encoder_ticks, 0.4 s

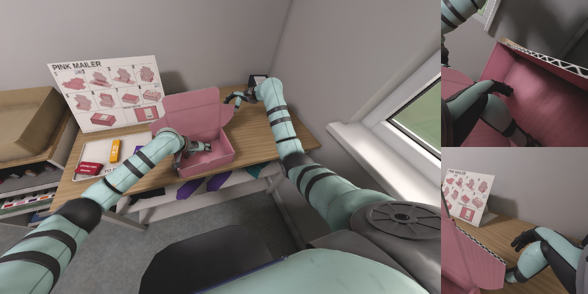R joints 45 23 9 76 78 -93 40, 624 -217 938, -5 59 -81, 100 8 -1, 47, tips 12 10 104, 18 69 105, 4 69 105. L joints 51 18 -49 81 71 -66 -17, 507 -46 810, 25 1 -97, -10 99 -1, 81, tips 13 16 100, 18 -94 102, 4 -94 103. Torso joints 252. Base. Camera 126 -21 1369, 56 -19 -80, -28 -96 3
2558,2306,2148,2915,2935,987,2500,47,12,10,104,18,69,105,4,69,105,2633,2257,1494,2968,2857,1296,1855,81,13,16,100,18,-94,102,4,-94,103,252,0,0,2048

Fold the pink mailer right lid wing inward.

2481,2310,2156,3046,2986,953,2575,47,13,9,104,18,69,105,4,69,105,2628,2250,1489,2948,2848,1307,1846,81,22,7,103,19,-90,104,3,-94,103,251,0,0,2048
